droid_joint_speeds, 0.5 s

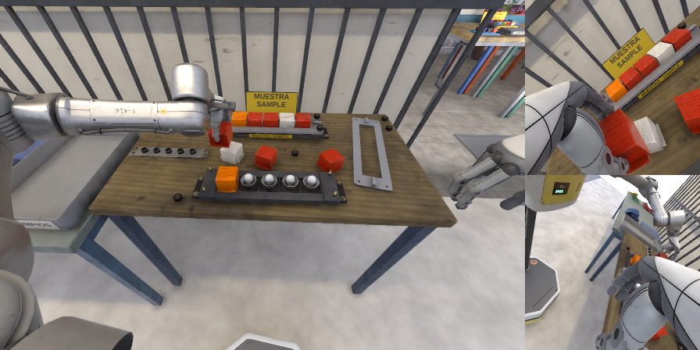R joints 76 105 -59 130 141 -66 -52, 418 -320 1112, 0 0 -100, 0 100 0, 59, tips 12 13 134, 26 88 135, 7 88 135, -11 44 71. L joints 70 68 -73 120 45 -73 80, 675 251 1012, 8 5 -100, -99 -7 -8, 57, tips 13 -14 134, 26 -86 135, 7 -87 135, -11 -47 60. Torso joints 707. Base. Head 11 46. Camera 134 15 1406, 68 13 -72, 18 -98 0

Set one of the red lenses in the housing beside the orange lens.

[-0.01, 0.00, 0.00, 0.00, -0.01, 0.01, 0.00, 0.43, 0.000, 0.000, 0.000, 0.000, 0.000, 0.000, 0.000, 0.000, 0.000, 0.000, 0.000, 0.000, 0.08, -0.35, -0.12, 0.47, -0.18, -0.69, 0.63, 0.60, 0.000, 0.000, 0.000, 0.000, 0.000, 0.000, 0.000, 0.000, 0.000, 0.000, 0.000, 0.000, 0.003, 0.000, 0.000, 0.000, 0.00, 0.00]
